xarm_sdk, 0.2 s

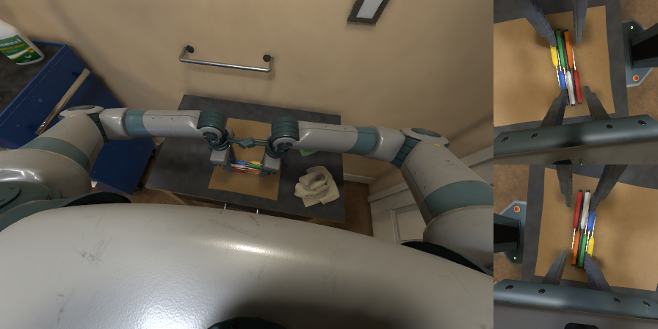R 405 -10 806, 1 15 -99, 100 -3 0, 43. L 403 114 806, 0 -14 -99, -100 2 0, 42. Base. Camera 115 10 1471, 41 6 -91, 15 -99 0
right.set_servo_cartesian([404.7, -10.2, 806.4, 179.8, -8.6, 88.5])
right.set_gripper_position(283)
left.set_servo_cartesian([402.6, 114.1, 806.0, -179.8, -8.0, -91.3])
left.set_gripper_position(280)
base.move(0.0, 0.0, 0.0)

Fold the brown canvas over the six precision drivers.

right.set_servo_cartesian([355.6, -18.8, 809.2, 179.8, -2.6, 88.5])
right.set_gripper_position(217)
left.set_servo_cartesian([356.0, 126.5, 808.8, -179.9, -2.1, -91.3])
left.set_gripper_position(214)
